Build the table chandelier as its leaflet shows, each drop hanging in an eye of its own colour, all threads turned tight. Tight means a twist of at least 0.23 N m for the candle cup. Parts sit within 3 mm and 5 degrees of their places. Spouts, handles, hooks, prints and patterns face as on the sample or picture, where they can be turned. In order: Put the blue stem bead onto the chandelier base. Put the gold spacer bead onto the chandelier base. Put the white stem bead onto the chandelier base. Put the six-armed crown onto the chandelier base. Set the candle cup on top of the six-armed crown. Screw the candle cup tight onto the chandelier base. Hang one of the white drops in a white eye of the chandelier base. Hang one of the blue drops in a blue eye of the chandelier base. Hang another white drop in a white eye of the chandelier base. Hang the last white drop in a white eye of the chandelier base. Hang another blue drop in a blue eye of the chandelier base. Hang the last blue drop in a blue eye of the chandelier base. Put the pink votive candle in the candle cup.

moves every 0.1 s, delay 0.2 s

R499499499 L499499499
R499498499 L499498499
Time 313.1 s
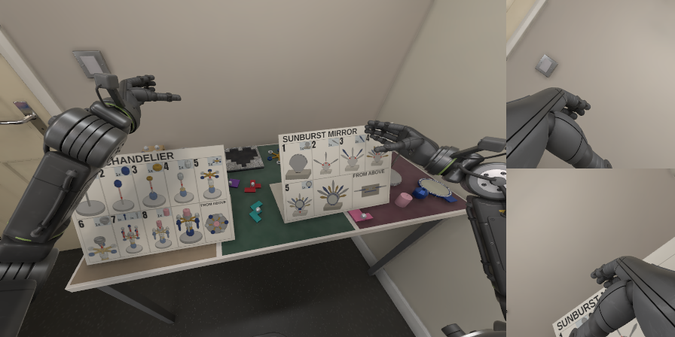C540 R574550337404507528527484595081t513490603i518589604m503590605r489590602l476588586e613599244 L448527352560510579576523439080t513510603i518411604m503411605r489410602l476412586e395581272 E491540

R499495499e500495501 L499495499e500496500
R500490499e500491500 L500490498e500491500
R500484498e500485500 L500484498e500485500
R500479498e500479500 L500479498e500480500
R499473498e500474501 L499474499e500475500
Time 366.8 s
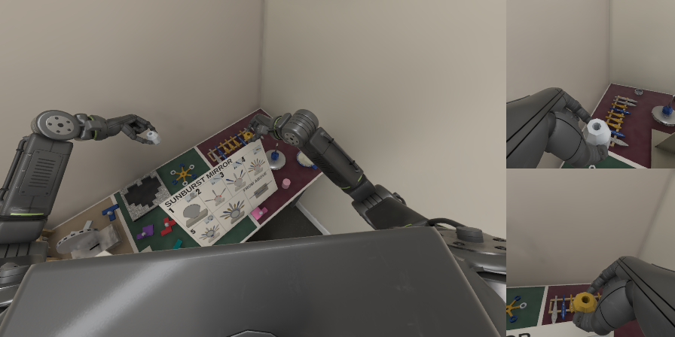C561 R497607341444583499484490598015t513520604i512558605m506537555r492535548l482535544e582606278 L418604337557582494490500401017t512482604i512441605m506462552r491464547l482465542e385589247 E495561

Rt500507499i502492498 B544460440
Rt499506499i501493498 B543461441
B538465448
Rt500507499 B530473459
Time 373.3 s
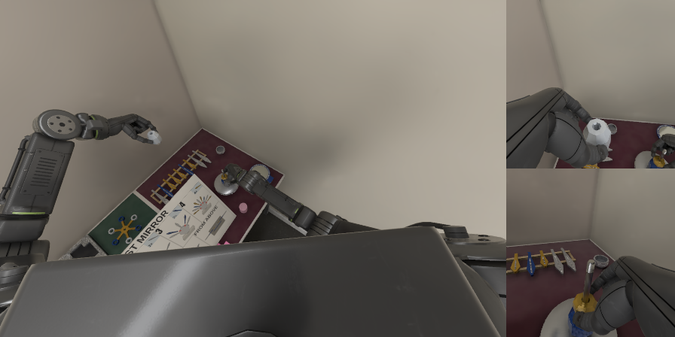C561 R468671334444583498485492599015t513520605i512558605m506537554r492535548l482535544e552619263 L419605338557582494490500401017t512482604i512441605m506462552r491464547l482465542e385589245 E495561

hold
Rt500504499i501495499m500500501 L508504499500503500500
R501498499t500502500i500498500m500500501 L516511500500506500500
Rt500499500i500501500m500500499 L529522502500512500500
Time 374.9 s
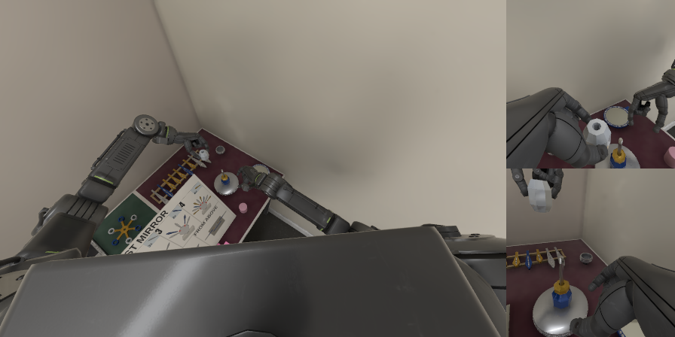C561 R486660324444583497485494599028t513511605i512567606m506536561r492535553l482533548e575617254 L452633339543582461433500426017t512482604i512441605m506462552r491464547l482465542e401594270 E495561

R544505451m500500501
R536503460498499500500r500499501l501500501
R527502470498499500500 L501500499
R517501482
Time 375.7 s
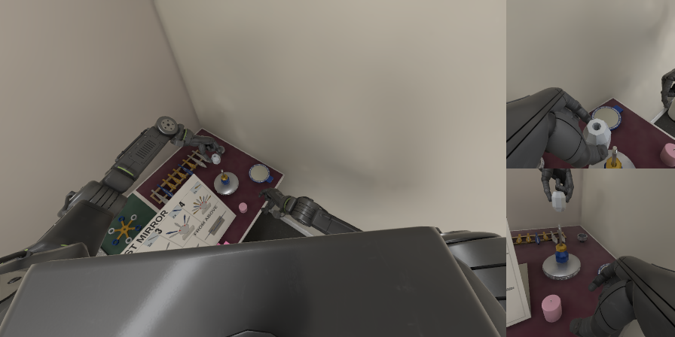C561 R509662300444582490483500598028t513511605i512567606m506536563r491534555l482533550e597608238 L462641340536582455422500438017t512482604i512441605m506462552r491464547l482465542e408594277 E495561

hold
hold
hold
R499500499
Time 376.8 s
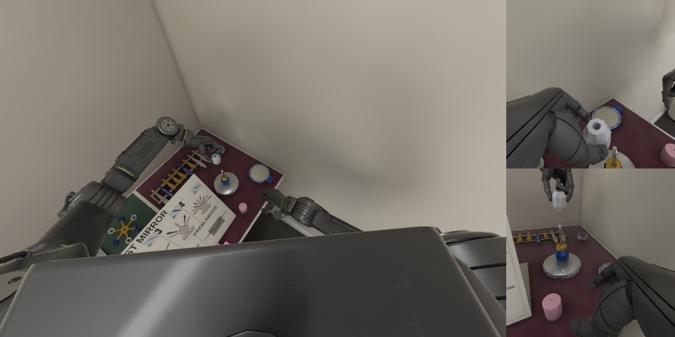C561 R509662299444582490482500598028t513511605i512567606m506536563r491534556l482533550e597608237 L463641339536582455422500438017t513482604i512441605m506462552r491464547l482465542e408594276 E495561

L509511486499500499500
L506512490
L504512495
L502512497
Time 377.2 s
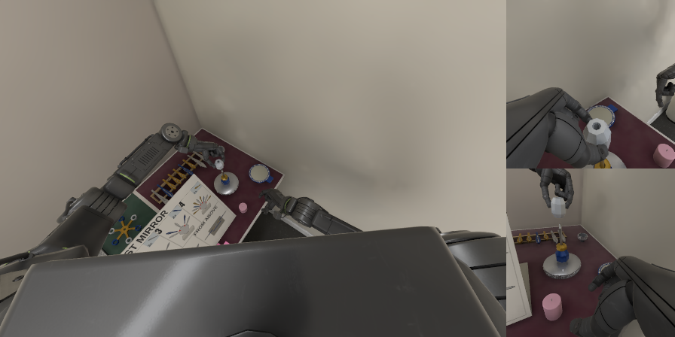C561 R509662299444582490482500598028t513511605i512567606m506536563r491534556l482533550e597608237 L466644335536582454422500438017t513482604i512441605m506462552r491464547l482465542e407597273 E495561

L501512498
L500513499
L500517499
L500522499
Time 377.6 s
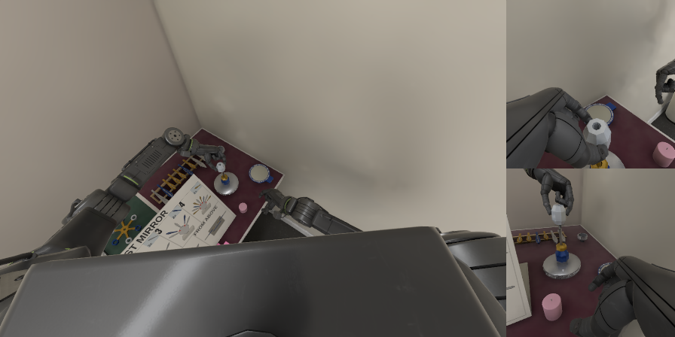C561 R509662299444582490482500598028t513511605i512567606m506536563r491534556l482533550e597608237 L467648334537581454422500438017t513482604i512441605m506462552r491464547l482465542e409598272 E495561

L500530499
L500534499
L500531499
L500525499
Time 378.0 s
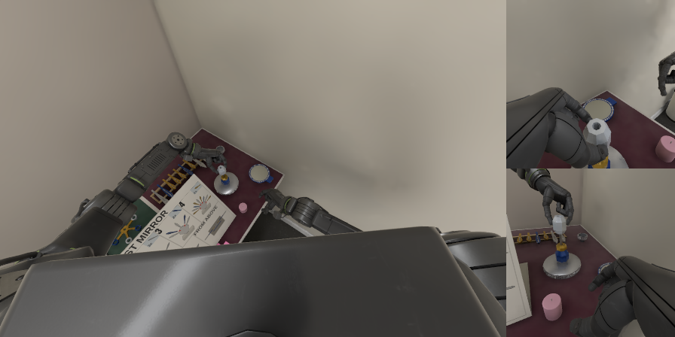C561 R509662299444582490482500598028t513511605i512567606m506536563r491534556l482533550e597608237 L467656334537581454422500438017t513482604i512441605m506462552r491464547l482465542e412600273 E495561

L500515499
hold
hold
hold
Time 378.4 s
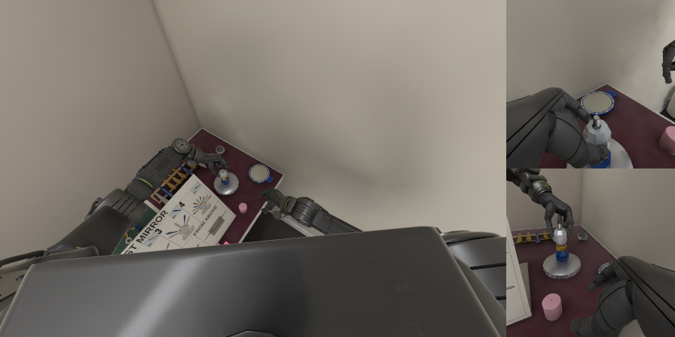C561 R509662299444582490482500598028t513511605i512567606m506536563r491534556l482533550e597608237 L467663334537581454422500438017t513482604i512441605m506462552r491464547l482465542e417602274 E495561

hold
Lt501489498i502512497
L500498499t500496499i500504499
Lt500501500i500499500
L499497499t500501500i500499500
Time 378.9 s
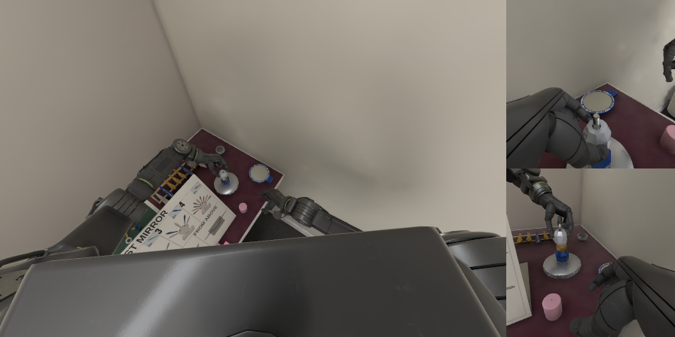C561 R509662299444582490482500598028t513511605i512567606m506536563r491534556l482533550e597608237 L467664334537581454422500438017t513482604i513441605m506462552r491464547l482465542e417602274 E495561

L497493502t500502500i500498500
L493487505t500502500i500498500
L484479503501499501500t500505500i500494500m500500502r500500501l500500501
L474476495502497502500t500506500i500493500m500501505r500502503l501502502
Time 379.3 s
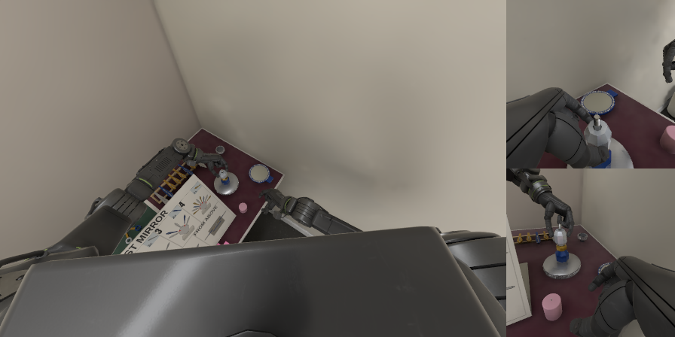C561 R509662299444582490482500598028t513511605i512567606m506536563r491534556l482533550e597608237 L466663335537581454422500438021t513484604i512438605m506462552r491464547l482465542e417602274 E495561

L463481480503494503500m500502506r500501505l500501503
L453489465504492503500m500501506r500501503l501501505e449493452
L446497456505490504500m500500505r500500502l500501504e446490443
L442501452505488504500r500500502e449485439
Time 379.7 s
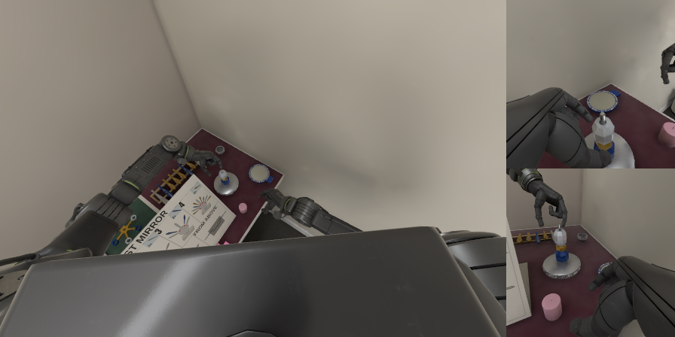C561 R509662299444582490482500598028t513511605i512567606m506536563r491534556l482533550e596608237 L458657333536583458424500435029t513489604i512432605m506464558r491466551l482466545e409600270 E495561

L441503453505487505500l500501502e454480439
L440504455505486506500m500500501r500500502
L439504457505485507500r500500502
L438505458506484508500l501499501
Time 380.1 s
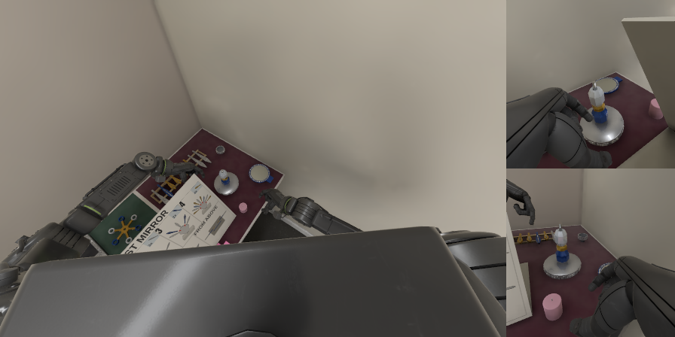C561 R509662299444582490482500598028t513511605i512567606m506536563r491534556l482533550e597608237 L443657321537586466432501427030t513490604i512431605m506463562r491466553l482468548e393596253 E495561

L437505459506483509500r500500502
L436506461506482510500
L436507462505482511500
L436508464505481512500
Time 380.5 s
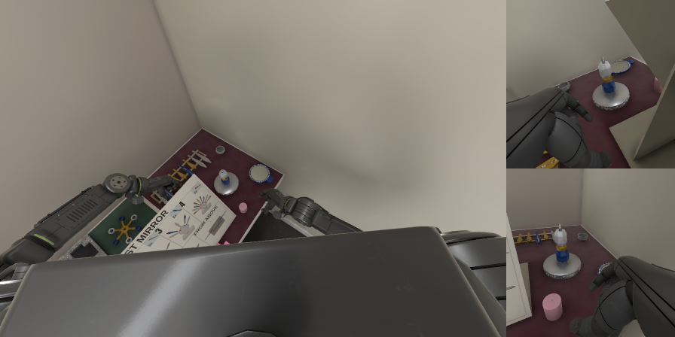C561 R509662299444582490482500598028t513511605i512567606m506536563r491534556l482533550e597608238 L421659308534592480448501415030t513490604i512431605m506464562r491466555l482467550e382587236 E495561

L436509465504480512500e486462474
L436510466504479513500
L435511467503479514500
L435513468503479514500
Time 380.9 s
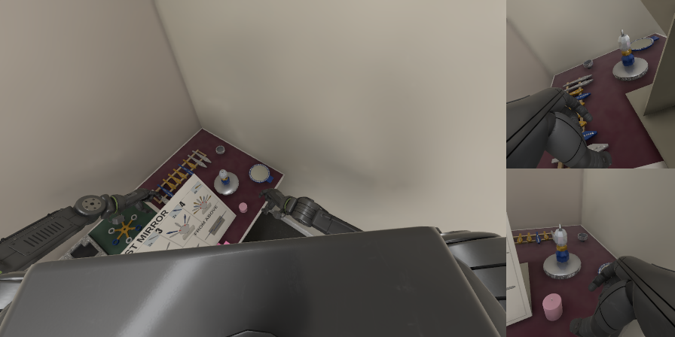C561 R509662300444582490482500598028t513511605i512567606m506536563r491534556l482533550e597608238 L400662298527596491466501406030t513490604i512431605m506464562r491466556l482467550e376575224 E495561

L435516469502479514500
L436518469501479513500
L438521471500480513500
L443523474500482512500
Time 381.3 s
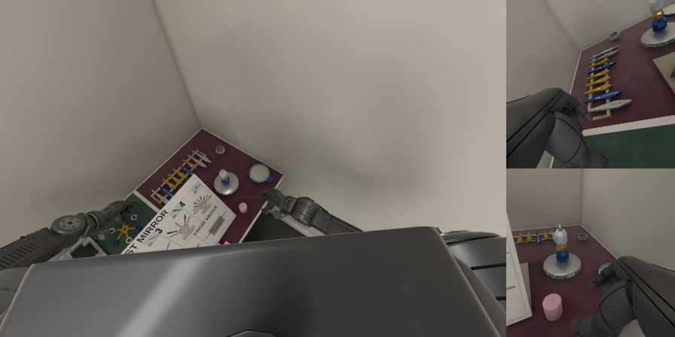C561 R509662300444582490482500598028t513511605i512567606m506536563r491534556l482533550e597608238 L379666289514599499488500401030t513490604i512431605m506464562r491466556l482467550e375569217 E495561

L456524481500485510500
L470523487500489507500
L484516493
L494509496
